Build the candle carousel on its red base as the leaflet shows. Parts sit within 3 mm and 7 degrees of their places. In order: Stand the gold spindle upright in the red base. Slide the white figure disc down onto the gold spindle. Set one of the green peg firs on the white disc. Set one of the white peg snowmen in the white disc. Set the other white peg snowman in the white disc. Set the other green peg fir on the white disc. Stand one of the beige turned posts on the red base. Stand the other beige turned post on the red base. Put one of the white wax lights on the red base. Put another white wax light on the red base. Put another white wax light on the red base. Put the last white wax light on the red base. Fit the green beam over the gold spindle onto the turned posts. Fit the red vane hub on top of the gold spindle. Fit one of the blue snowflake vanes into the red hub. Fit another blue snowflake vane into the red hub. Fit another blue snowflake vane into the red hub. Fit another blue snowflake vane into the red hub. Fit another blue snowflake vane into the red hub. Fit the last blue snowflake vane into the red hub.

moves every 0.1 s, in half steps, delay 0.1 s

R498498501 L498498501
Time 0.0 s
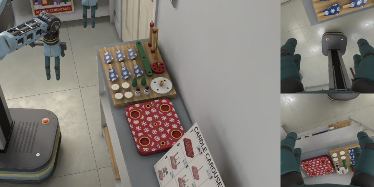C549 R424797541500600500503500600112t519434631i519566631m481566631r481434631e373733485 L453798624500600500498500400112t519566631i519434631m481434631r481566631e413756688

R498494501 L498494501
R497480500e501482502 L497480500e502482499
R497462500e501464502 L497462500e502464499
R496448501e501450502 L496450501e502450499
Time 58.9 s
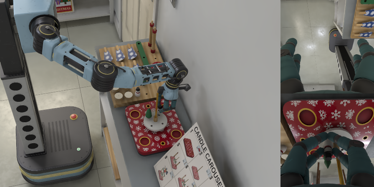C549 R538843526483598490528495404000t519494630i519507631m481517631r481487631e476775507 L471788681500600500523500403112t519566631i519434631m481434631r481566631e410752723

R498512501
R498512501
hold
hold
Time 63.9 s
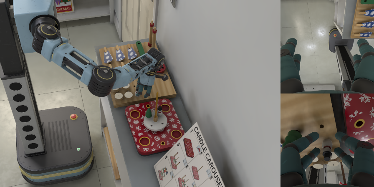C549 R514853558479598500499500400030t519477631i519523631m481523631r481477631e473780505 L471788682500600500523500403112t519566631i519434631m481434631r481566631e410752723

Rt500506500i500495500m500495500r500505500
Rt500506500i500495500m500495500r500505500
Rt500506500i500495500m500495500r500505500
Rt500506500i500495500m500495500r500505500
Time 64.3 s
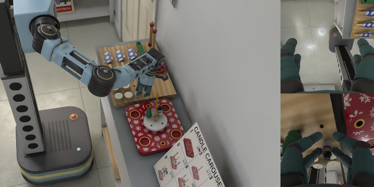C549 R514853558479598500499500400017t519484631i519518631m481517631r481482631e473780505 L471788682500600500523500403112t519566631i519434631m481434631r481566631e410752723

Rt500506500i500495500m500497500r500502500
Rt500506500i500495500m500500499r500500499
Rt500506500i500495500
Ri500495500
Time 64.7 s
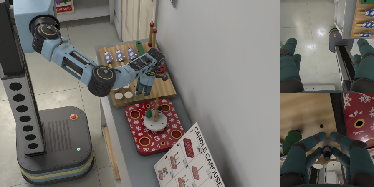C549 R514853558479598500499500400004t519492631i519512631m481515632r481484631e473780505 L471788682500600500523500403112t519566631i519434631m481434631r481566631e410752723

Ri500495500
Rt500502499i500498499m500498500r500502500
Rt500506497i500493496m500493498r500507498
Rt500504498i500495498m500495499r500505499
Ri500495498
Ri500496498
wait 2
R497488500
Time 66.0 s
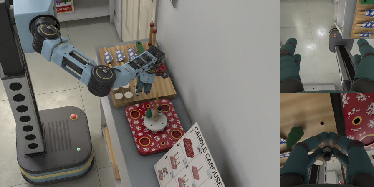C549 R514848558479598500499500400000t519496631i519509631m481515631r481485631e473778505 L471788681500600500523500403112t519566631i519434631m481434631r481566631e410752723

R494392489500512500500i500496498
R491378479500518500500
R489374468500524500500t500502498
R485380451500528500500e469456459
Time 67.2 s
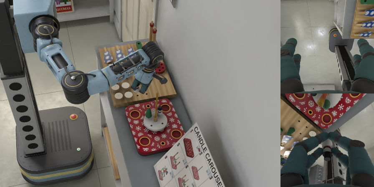C549 R512811523485598510450501413000t519496631i519509631m481515631r481485631e453765484 L471788681500600500523500403112t519566631i519434631m481434631r481566631e410752723

R551502381497544500500
R558494408497538500500
R560490440497530500500 L498500501
R548502474498524497500
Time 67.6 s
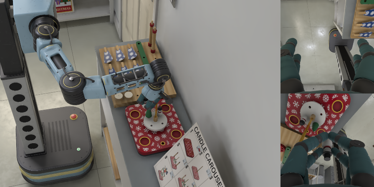C549 R521811504487598513430501428000t519495631i519509631m481515631r481485631e452765483 L471788681500600500523500403112t519566631i519434631m481434631r481566631e410752723

R534522499498520497500
R518556511496520498500
R508584517499522498500
R502604513499524498500e500516500
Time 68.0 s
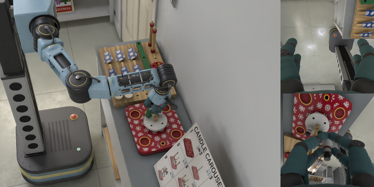C549 R526816503489598514422500437000t519495631i519509631m481515631r481485631e456766486 L471788681500600500523500403112t519566631i519434631m481434631r481566631e410752723

R499608508499522498500e501518502
R498588504499516498500e498514501
R497564502499510498500e502514503
R496534501e504506502
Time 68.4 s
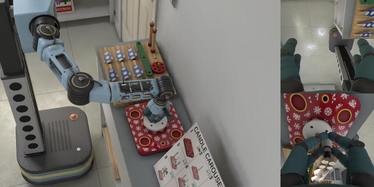C549 R527833505491599514415500447000t519495631i519509631m481515631r481485631e456769486 L472788681500600500523500403112t519566631i519434631m481434631r481566631e410752723

hold
R496504501
hold
hold
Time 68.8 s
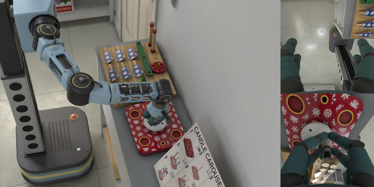C549 R527836505492599514415500448000t519495631i519509631m481515631r481485631e456770486 L471788681500600500523500403112t519566631i519434631m481434631r481566631e410752723

hold
R498498501
hold
hold
R498496501
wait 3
R497500502
R498502504
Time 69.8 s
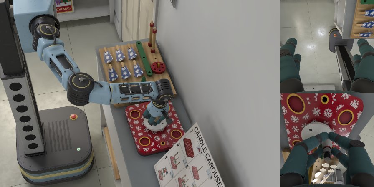C549 R527836505492599514415500448000t519495631i519509631m481515631r481485631e456770486 L471788681500600500523500403112t519566631i519434631m481434631r481566631e410752723

R498506507497500500500
R498508507
R498510507
R498512504
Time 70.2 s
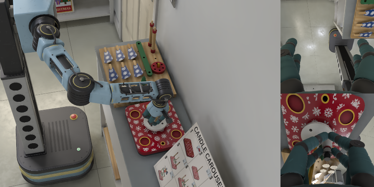C549 R527837506492599513415500448000t519495631i519509631m481515631r481485631e456770486 L471788681500600500523500403112t519566631i519434631m481434631r481566631e410752723

R498512501
R497512500
R497512500
R497512500
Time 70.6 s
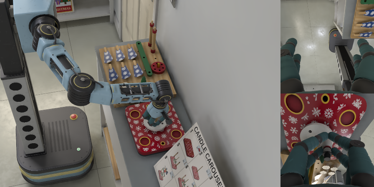C549 R527839506492599513415500448000t519495631i519509631m481515631r481485631e457770487 L471788681500600500523500403112t519566631i519434631m481434631r481566631e410752723

R498512501
R498512501
R498512501
R499512498
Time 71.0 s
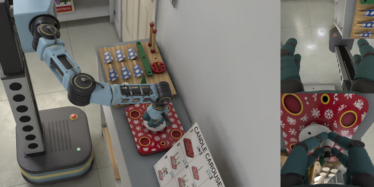C549 R527841506492599513415500448000t519495631i519509631m481515631r481485631e457771487 L471788681500600500523500403112t519566631i519434631m481434631r481566631e410752723

R499512498
R497512500
R497512500
R497510500
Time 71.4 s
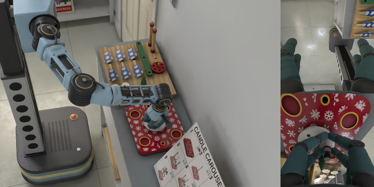C549 R527844506492599513415500448000t519495631i519509631m481515631r481485631e457772487 L471788681500600500523500403112t519566631i519434631m481434631r481566631e410752723

hold
hold
hold
hold
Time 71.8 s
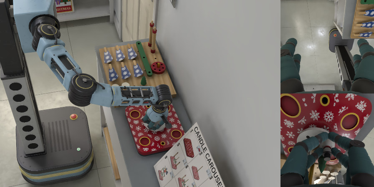C549 R527845505492599513415500448000t519495631i519509631m481515631r481485631e457772488 L471788681500600500523500403112t519566631i519434631m481434631r481566631e410752723

Rt500499500i500499499m500497499r500502499
R498498501t500491500i500506500m500502499r500498499
Rt500483501i500514501m500507500r500494500
Rt500483500i500515500m500508500r500493500
Rt500489500i500510500
hold
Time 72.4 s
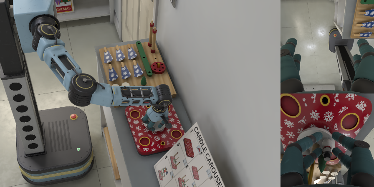C549 R527845505492599513415500448022t519481631i519519631m481520631r481480631e457772488 L471788681500600500523500403112t519566631i519434631m481434631r481566631e410752723

Rt500499500
hold
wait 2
R497490500
R497476500
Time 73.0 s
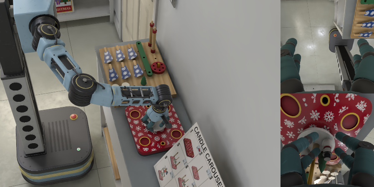C549 R527845506492599513415500448031t519476631i519523631m481523631r481477631e457772488 L471788681500600500523500403112t519566631i519434631m481434631r481566631e410752723

R498448501
R497414502
R500382503
R504358502
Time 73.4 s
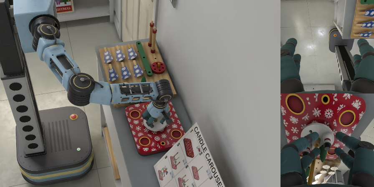C549 R527835506492599513415500448031t519476631i519524631m481523631r481477631e456770487 L472788681500600500523500403112t519566631i519434631m481434631r481566631e410752723

R511348502
R521348504
R532370513498496501500e549468535 Le500500500
R544402522500492503500
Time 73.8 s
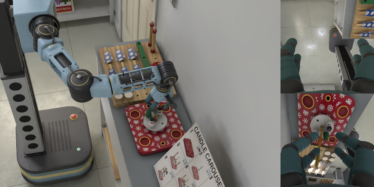C549 R530811506493599513415500448031t519476631i519524631m481523631r481477631e457766487 L471788681500600500523500403112t519566631i519434631m481434631r481566631e410752723

R548444544501488502500
R547482572501482502500
R533506603500476500500
R513516633500470500500
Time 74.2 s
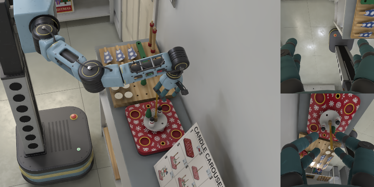C549 R538802514490599513419500442031t519476631i519524631m481523631r481477631e467762495 L472788681500600500523500403112t519566631i519434631m481434631r481566631e410752723

R489520651501464502500
R472520659503460500500e531512537
R458524660504456502500e528508537
R447528658504456502500
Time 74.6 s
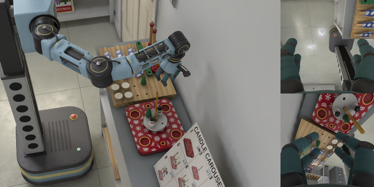C549 R537806538487599510433499426031t519476631i519524631m481523631r481477631e473764502 L471788681500600500523500403112t519566631i519434631m481434631r481566631e410752723

R441540647502456503500
R439558634502458503500
R445580612504462505500
R453602591505466504500
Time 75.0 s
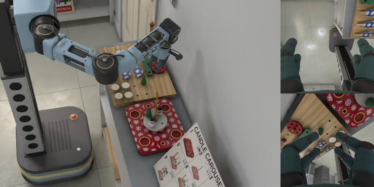C549 R528813562484598507453499412031t519476631i519524631m481523631r481477631e477767509 L471788682500600500523500403112t519566631i519434631m481434631r481566631e410752723

R464616565504470502500
R474622542503474500500
R483608523501482502500
R492582509501488502500e502526516
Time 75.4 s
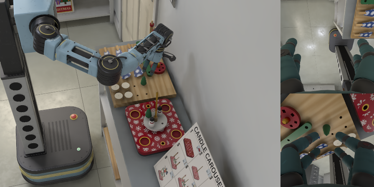C549 R522832573481598505469499405031t519476631i519524631m481523631r481477631e480774514 L471788682500600500523500403112t519566631i519434631m481434631r481566631e410752723

R495550504
R497524500
hold
hold
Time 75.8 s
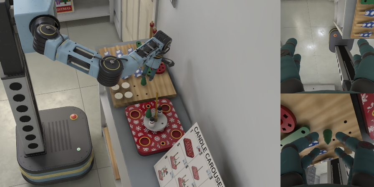C549 R521841574480598505473499404031t519476631i519524631m481523631r481477631e480778516 L471788682500600500523500403112t519566631i519434631m481434631r481566631e410752723

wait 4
R498498497
hold
hold
R499500498
hold
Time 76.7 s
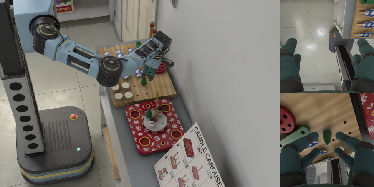C549 R521841574480598505473499404031t519476631i519524631m481523631r481477631e480778516 L471788682500600500523500403112t519566631i519434631m481434631r481566631e410752723

hold
R497510500
R496522498502500499500
R496538498
R499548498
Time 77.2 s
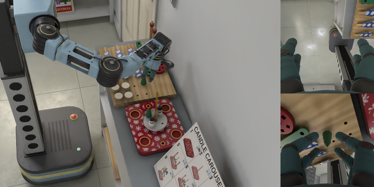C549 R521843574480598505473500404031t519476631i519524631m481523631r481477631e480778516 L471788682500600500523500403112t519566631i519434631m481434631r481566631e410752723

R499546498
R499536498
R497520500
R497510500
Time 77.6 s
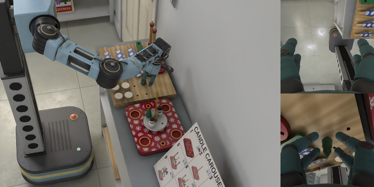C549 R521851574480598506473500404031t519476631i519524631m481523631r481477631e479781517 L471788682500600500523500403112t519566631i519434631m481434631r481566631e410752723

R497502500
hold
hold
Rt500505500i500496500m500495500r500504500
R497496500
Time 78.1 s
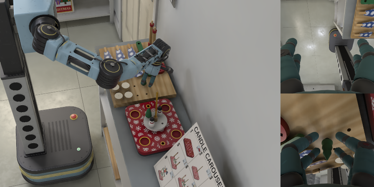C549 R521851574480598506473500404031t519477631i519524631m481523631r481477631e479782517 L471788682500600500523500403112t519566631i519434631m481434631r481566631e410752723

Rt500505500i500496500m500495500r500504500
Rt500505500i500496500m500495500r500504500
Rt500505500i500496500m500495500r500504500
Rt500505500i500496500m500495500r500504500
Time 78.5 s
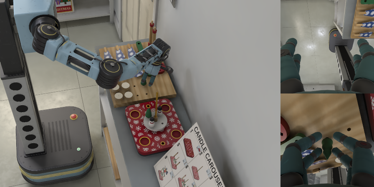C549 R521851574480598506473500404019t519483631i519519631m481517631r481482631e479782517 L471788682500600500523500403112t519566631i519434631m481434631r481566631e410752723

R499500498t500505500i500496500m500495500r500504500
Rt500505500i500496500m500501500r500499500
Rt500505500i500496500m500501500
Rt500505500i500496500
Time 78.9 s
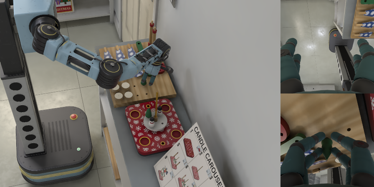C549 R521851574480598506473500404008t519490631i519514631m481516632r481482631e479782517 L471788682500600500523500403112t519566631i519434631m481434631r481566631e410752723

Rt500505500i500496500
Rt500504500i500496500
Ri500496500
Ri500496500
Ri500495500
